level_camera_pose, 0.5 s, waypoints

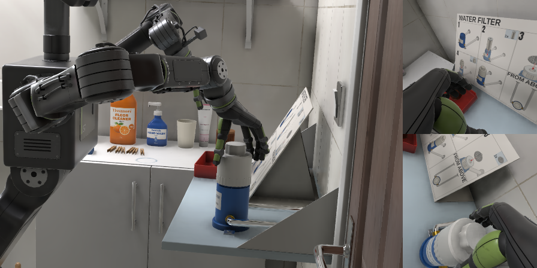R 93 333 1382, 1 100 -2, 77 1 63, 96, tips 15 -9 124, 21 102 125, 4 102 125, -13 102 122, -28 101 104. L 36 257 1666, 27 94 -22, -61 -1 -79, 73, tips 15 -3 124, 21 -91 126, 4 -91 126, -13 -91 121, -27 -91 109. Base. Camera 498, 1 20 98, 100 -5 0
R523583596501600498577501563096t500500500i500500500m500500500r500500500l500500500 L509564667527594478439499421073t500500500i500500500m500500500r500500500l500500500 B500500500

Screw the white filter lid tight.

R523583596501600498577501563058t500516500i500489500m500482501r501483500l501486505 L509564667527594478439499421072t500499500m499500500l500498500
